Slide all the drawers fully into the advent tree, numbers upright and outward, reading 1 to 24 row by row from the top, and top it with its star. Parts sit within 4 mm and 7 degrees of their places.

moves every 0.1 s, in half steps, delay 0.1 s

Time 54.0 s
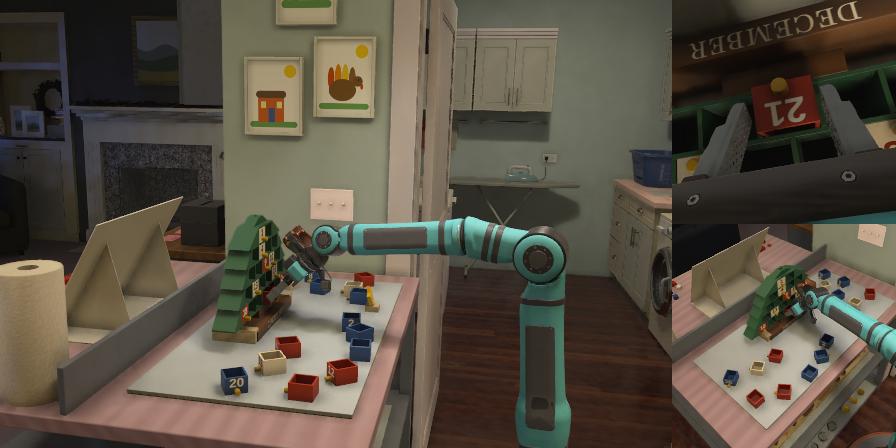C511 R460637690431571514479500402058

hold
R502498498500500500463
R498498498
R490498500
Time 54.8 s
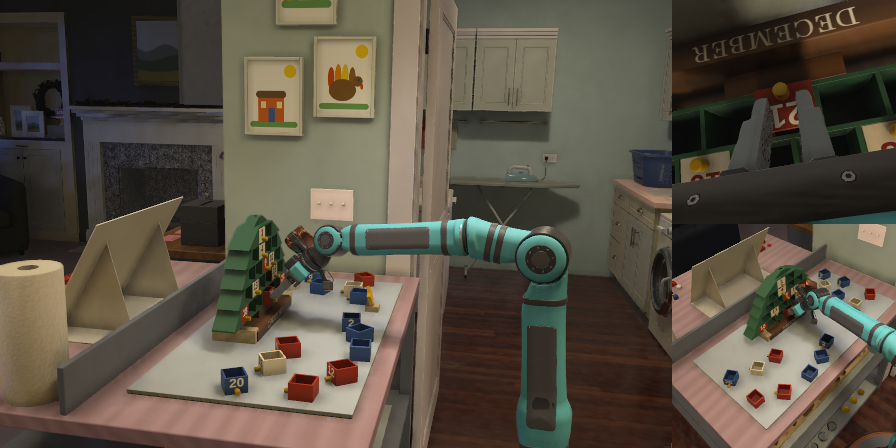C511 R459637690431571514479500402021

R484496501
R492496502
hold
R500498500
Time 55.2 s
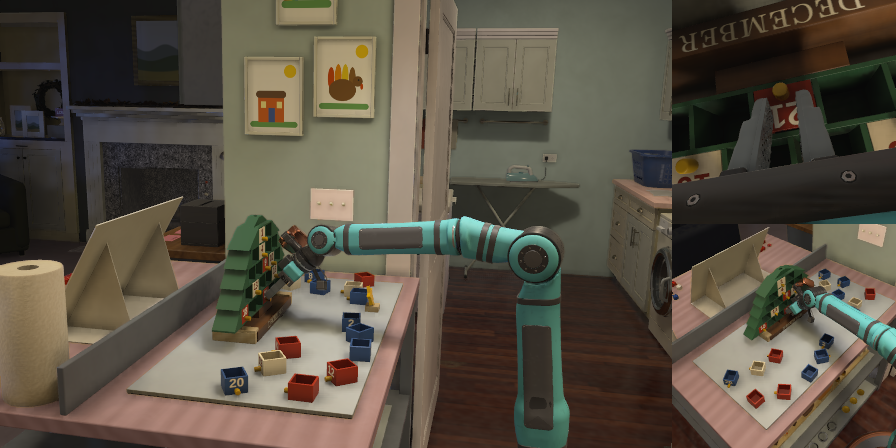C511 R455637691431571514479500402021

hold
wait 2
R514498497500504500500
R532498491500512500510
R563498480502528500500
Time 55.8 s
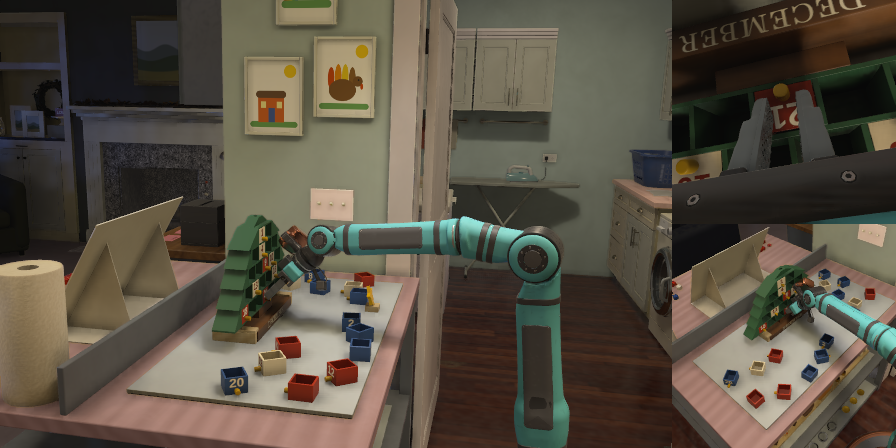C511 R457637691432572516477500403024

R587498472502544500526
R599500464502558500500
R599502463500564500500
R597506462500568500512
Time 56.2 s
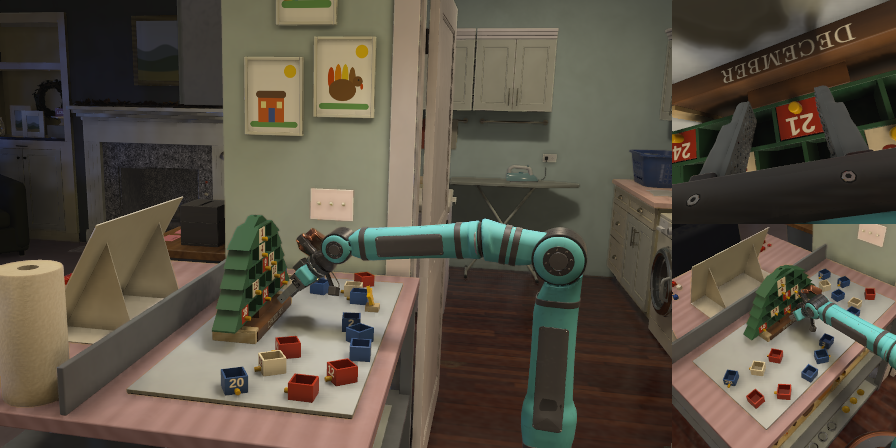C511 R469637686438571532455500411050

R599506460500572500500
R604506458500578500500
R613504454502586499503
R625508450502596499500
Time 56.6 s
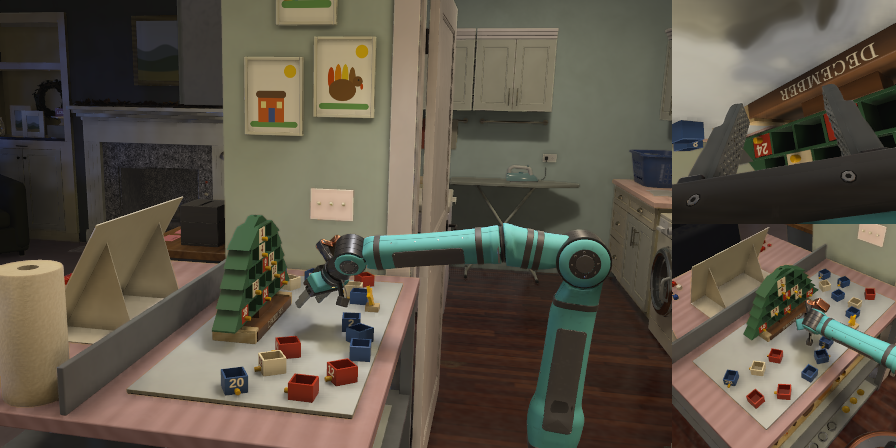C511 R488639679459571557419500442065

R628508447502600499500
R621512450501594499500
R601516457501578498500
R571518468499556497500
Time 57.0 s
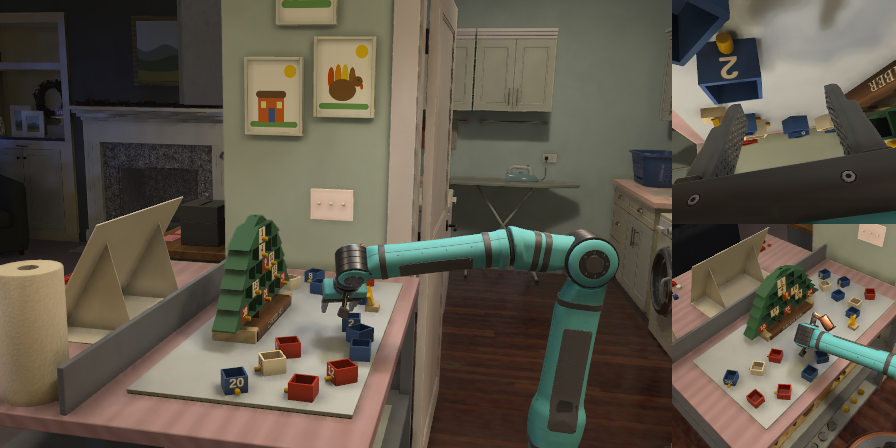C511 R508641671493570571400499491065

R545514480499536497500
hold
hold
R504500499
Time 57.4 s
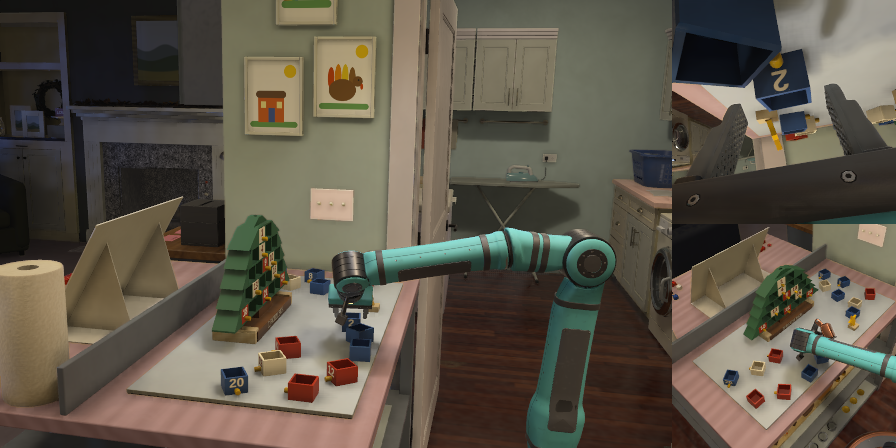C511 R513643668504570571400500506065

hold
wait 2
R501506504
R502514513
R502526523
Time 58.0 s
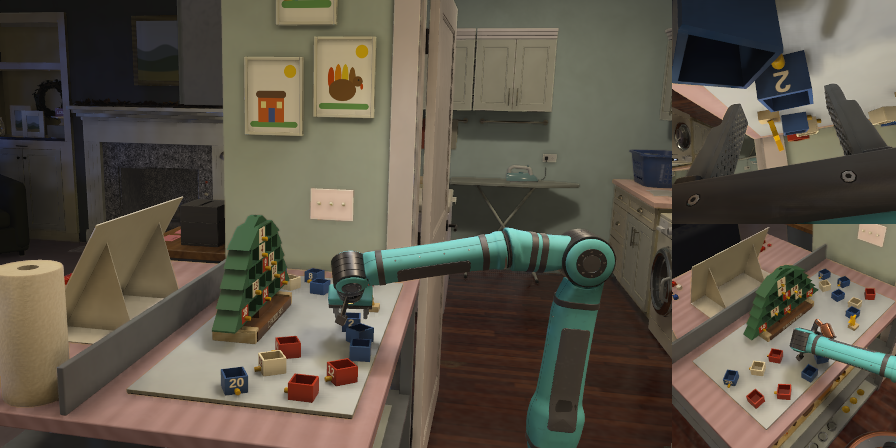C511 R513644669505571571400501506065

R503534531500498500494
R503534529
R504528523
R504516513
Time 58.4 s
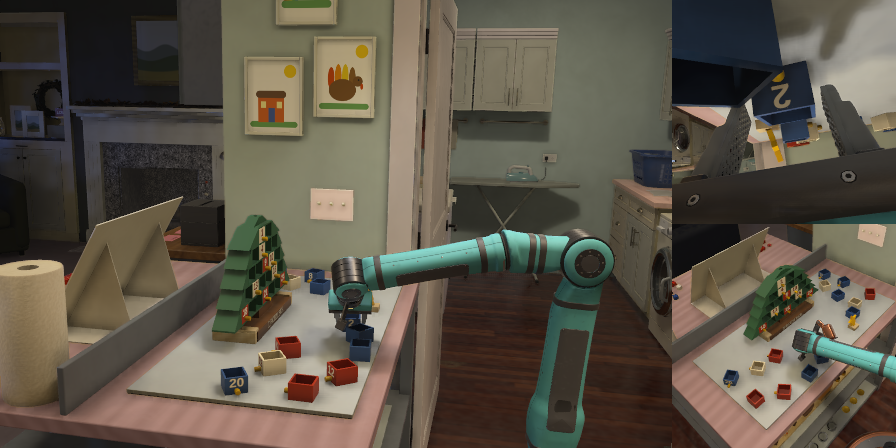C511 R513649673505571571400501506059

hold
hold
hold
R502498500500500500486
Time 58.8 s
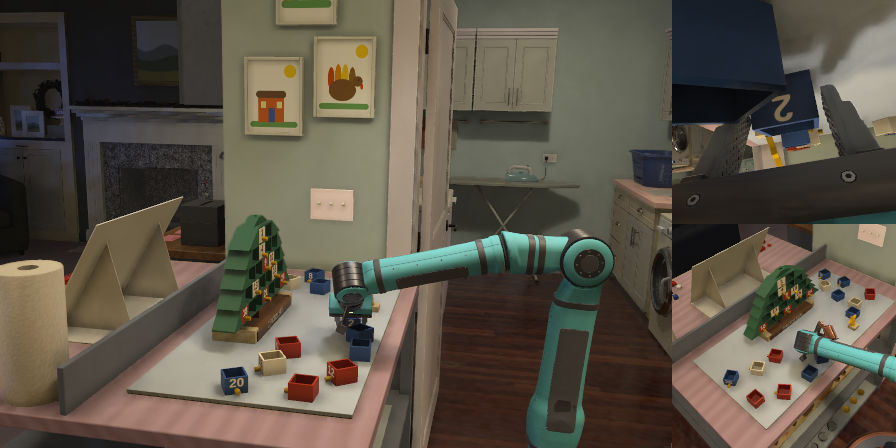C511 R514651674504571571400501506059

hold
hold
hold
hold
R502498498500500500493
R502498498500500500504
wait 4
R500484502500494500500
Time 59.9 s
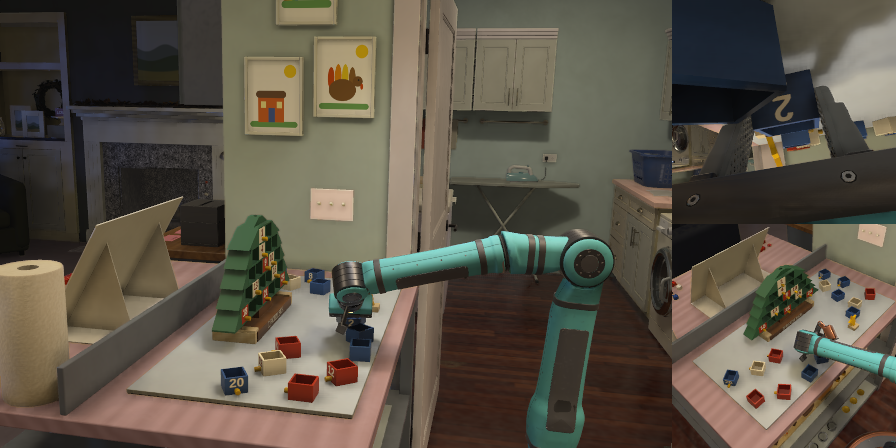C511 R514651674505571571400501506050

R495466503500486500500
R482438509500470502500
R468414518500454502500
R447392528500436502500
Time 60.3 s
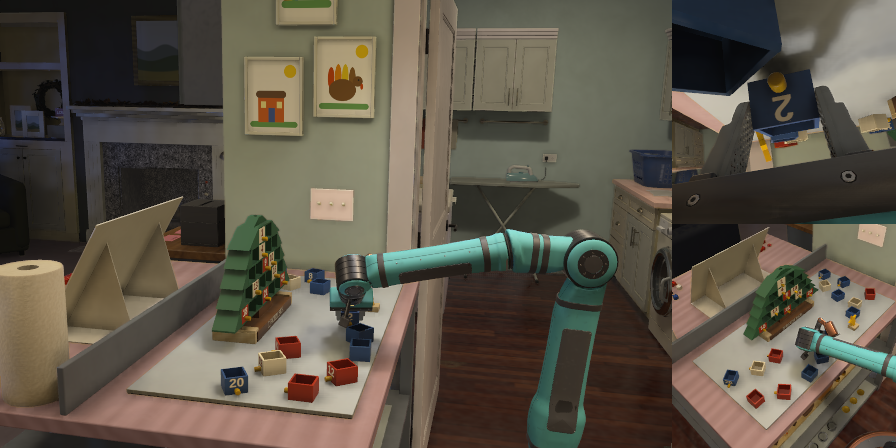C511 R511643675495571570400501492050

R430380538500422500500
R418374543501414503500
R411374545501410503500
R412378546502412504500
